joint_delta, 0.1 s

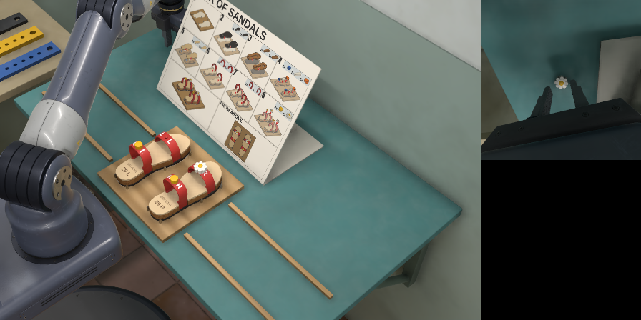R joints -31 74 28 0 77 22, 629 345 35, -1 0 -100, 15 -99 0, 38. Torso joints 481. Base. Camera -179 -852 1176, 44 50 -75, 76 -66 0

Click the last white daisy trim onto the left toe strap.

R502502498498497499500 B500500500
